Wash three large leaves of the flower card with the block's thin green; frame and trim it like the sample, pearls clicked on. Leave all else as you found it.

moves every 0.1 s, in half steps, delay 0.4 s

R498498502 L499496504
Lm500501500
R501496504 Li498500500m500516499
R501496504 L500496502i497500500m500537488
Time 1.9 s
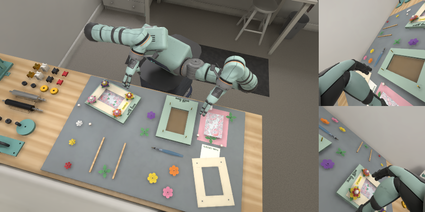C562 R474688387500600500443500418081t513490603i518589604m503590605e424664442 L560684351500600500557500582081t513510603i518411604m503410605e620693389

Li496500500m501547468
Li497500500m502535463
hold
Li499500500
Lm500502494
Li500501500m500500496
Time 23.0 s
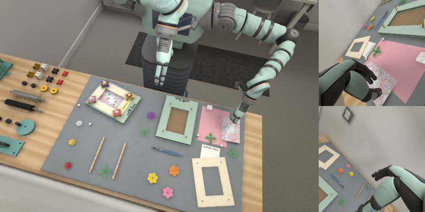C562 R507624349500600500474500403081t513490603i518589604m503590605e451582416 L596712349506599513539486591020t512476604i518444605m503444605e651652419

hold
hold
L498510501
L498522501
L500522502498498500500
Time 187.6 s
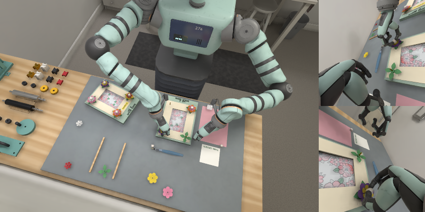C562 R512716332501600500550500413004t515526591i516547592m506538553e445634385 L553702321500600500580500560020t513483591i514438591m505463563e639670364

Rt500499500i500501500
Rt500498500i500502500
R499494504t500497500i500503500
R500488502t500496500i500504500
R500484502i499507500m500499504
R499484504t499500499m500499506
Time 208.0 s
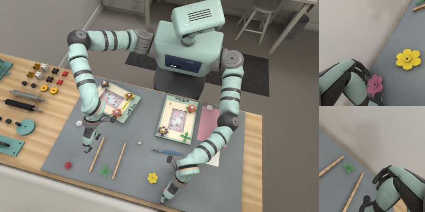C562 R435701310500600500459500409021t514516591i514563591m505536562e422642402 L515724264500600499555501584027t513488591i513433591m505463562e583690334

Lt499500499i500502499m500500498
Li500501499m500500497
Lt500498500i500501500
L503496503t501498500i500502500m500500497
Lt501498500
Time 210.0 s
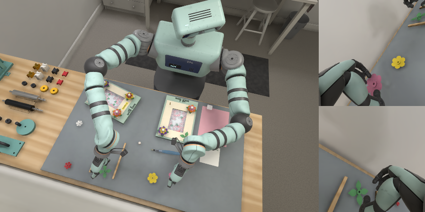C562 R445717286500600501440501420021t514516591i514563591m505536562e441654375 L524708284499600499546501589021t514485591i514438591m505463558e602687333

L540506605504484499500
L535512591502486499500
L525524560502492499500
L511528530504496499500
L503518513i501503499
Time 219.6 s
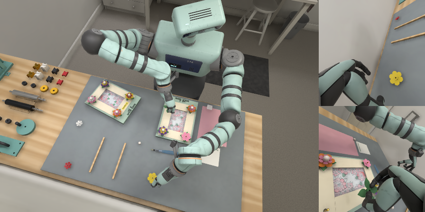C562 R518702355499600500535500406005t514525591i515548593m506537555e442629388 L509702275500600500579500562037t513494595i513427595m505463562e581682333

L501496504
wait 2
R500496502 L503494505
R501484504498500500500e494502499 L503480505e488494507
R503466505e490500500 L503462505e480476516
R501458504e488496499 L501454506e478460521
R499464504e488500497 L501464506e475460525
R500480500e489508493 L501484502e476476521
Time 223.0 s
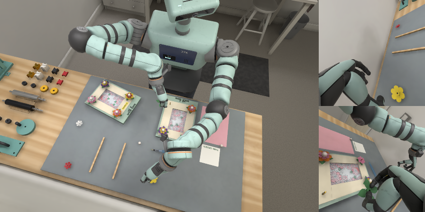C562 R510695359500600499535499406005t514525591i515548593m506537555e431630390 L499695278500600500579500561037t513494595i513427595m505463562e567676341

R523548522500490500500 L503554503500498502500
R508526510 L501526504
R501506504500500498500 L499506506500500500500
hold
hold
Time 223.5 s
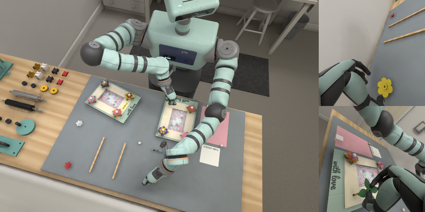C562 R522711369499600500550500413005t514525591i515548593m506537555e443639378 L500717278500600500579500562037t513494595i513427595m505463562e569688343

hold
hold
R500498502
R500498500
R500498500
hold
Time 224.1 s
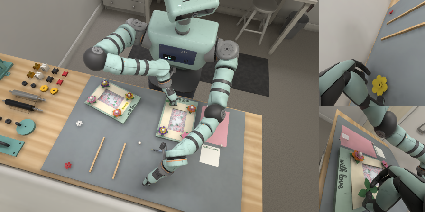C562 R522713370500600500550500414005t514525591i515548593m506537555e443640378 L500720278500600500579500562037t513494595i513427595m505463562e569689344

hold
R499500504 L499510504t500496496i500505496
R497504505 L495522505
R497504505 L497520505t500496497i500504497
R499502504 L499514504t500495498i500504499
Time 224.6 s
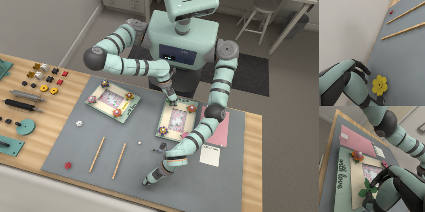C562 R522713370500600500550500414005t514525591i515548593m506537555e442641378 L500720278500600500579500562037t513494595i513427595m505463562e569689344

R501502502 L501506502i500505500
R501504502 Lt501495499i501505500
R501504502 Lt501496500i501505500
R501504502 Li501505500
R500502502 Lt500501500i500501500
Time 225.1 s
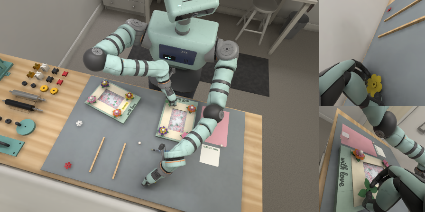C562 R521715370500600500550500414005t514525591i515548593m506537555e442642378 L499725278500600500579500562026t513488591i513434592m505463562e568691345

Lt499500500i500502499m500500499
Lt499498500i500503499m500500497
Li500504499
Lt500496499m500500497
Lt501497499m500500497
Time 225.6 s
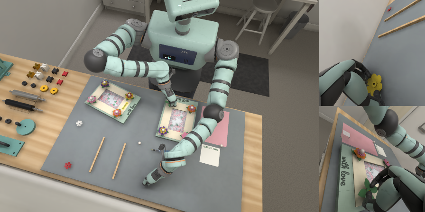C562 R521716370500600500550500414005t514525591i515548593m506537555e442643377 L499725278500600500579500562022t513486591i514439592m505463562e568690344

hold
Lm500500497
R501500502
R501506502
R500512502
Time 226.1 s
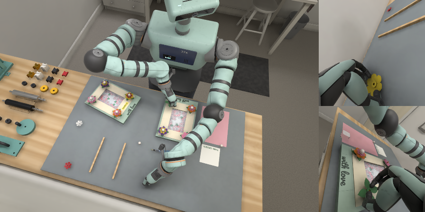C562 R521716370500600500550500414005t514525591i515548593m506537555e442643377 L499725278500600500579500562021t514485591i514439592m505463558e568690344

R500514502
R501510502
hold
hold
R500498502
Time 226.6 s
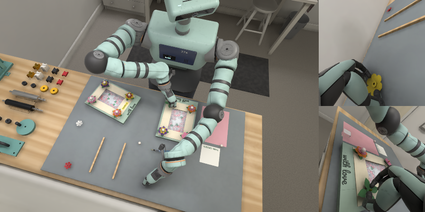C562 R521719370500600500550500413005t514525591i515548593m506537555e443645376 L499725278500600500579500562021t514485591i514439592m505463556e568690344

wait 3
Rt501501499i501497497 L501484504
R501500502t500495500i500506499m500499503 L501468504
Rt499489501i498516499m500499506 L501444502
Rt498486501i498517500m500499506 L501426502
Ri498515499m500500505 L501430504
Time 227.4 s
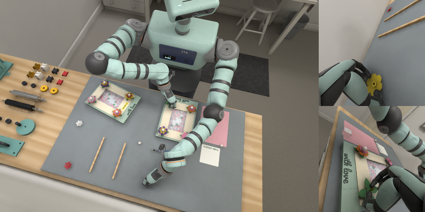C562 R521720370500600500550500414005t514525591i515549593m506537555e443645376 L499724278500600500578500562021t514485591i514439592m505463556e568690344

Ri499507499 L501446504
L501470502
R500492500
R500470500 L501496504
R492446498t501500499
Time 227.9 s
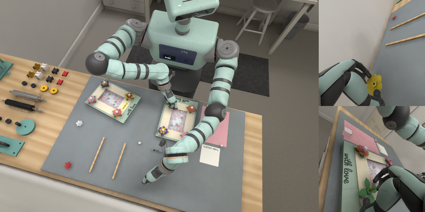C562 R522720370500600500550500414028t512511591i513568591m506536562e443646376 L499708278500600500579500562021t514485591i514439592m505463556e568683342

R459442482500506500500
R425450461500510500500
R399468449500512500500 Lt499497499i501504499
R388488444500514502500
R387496441500514502500
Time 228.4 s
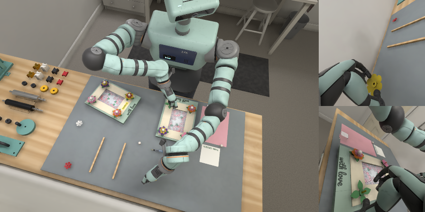C562 R518711368500600500549500413029t513511591i513568591m506536563e437639382 L499707278500600500579500562021t514484591i514439592m505463556e567683342

R389496442500514502500
R388498444500516502500
R386498445500516502500
R382498453500516500500
R380496460498518500500
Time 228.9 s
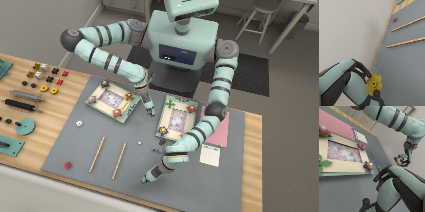C562 R487707352500600500537500407029t513511590i513568591m506536563e414639403 L499707278500600500579500562021t514484591i514438592m505463556e567683342

R378498470500518502500
R377496480500518502500
R376496492500520502500e485504546
R374496502500522502500e490500541
R375498513500522502500
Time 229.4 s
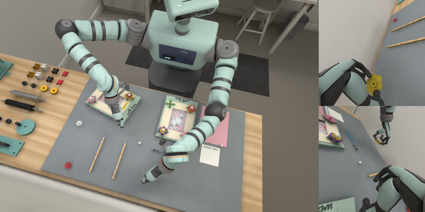C562 R453707340501600500522500403029t513511590i513568591m506536563e405641419 L499707278500600500579500562021t514484591i514438592m505463556e567683342

R380506520500522502500
R392524521500520502500
R411542519500516502500
R445550513500510502500
R480544505
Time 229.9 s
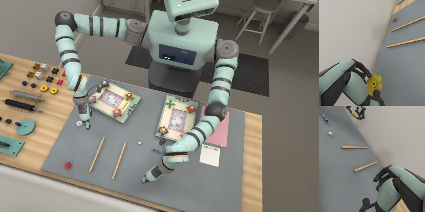C562 R418708341501600500502500400029t513511590i513568591m506536563e402643433 L499707278500600500579500562021t514484591i514438592m505463556e567683342

R500524502500502502500
hold
L503496503
hold
hold
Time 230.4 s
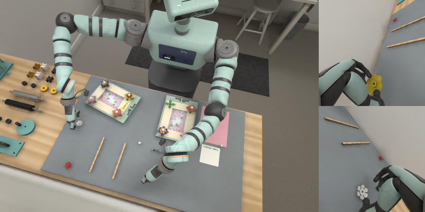C562 R404720343500600500494500400029t513511590i513568591m506536563e400647435 L499707278500600500579500562021t514484591i514438592m505463556e567683342

hold
hold
R504494501
hold
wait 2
Le503488497
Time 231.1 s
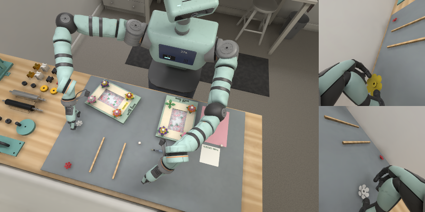C562 R405720343500600500494500400029t513511590i513568591m506536563e400647435 L499707278500600500579500562021t514484591i514438592m505463556e567682342

Le513474491
Le517466490
Le515462489
L503496503e513460491
Le508460494
Le505460497
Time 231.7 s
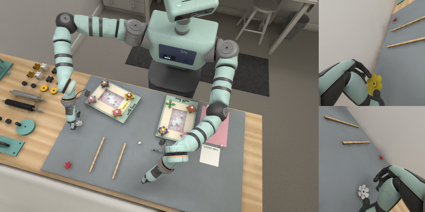C562 R405720343500600500494500400029t513511590i513568591m506536563e400647435 L499707278500600500578500562021t514484591i514438592m505463556e571678341

Lt500499499i500503499e500466498
L503496503m500500501
hold
hold
L509498531500508500500
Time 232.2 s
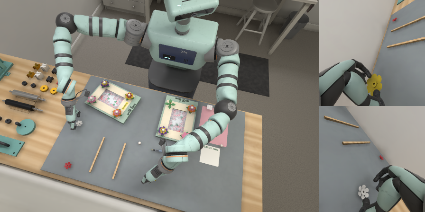C562 R405719343500600500494500400029t513511590i513568591m506536563e401646435 L499707278500600500578500562021t514484591i514438592m505463556e575667339

L517496564500518500500
L527496591500526500500
L530496612502532500500
L531496625502536500500e577500504
L532496631502536500500t500498499
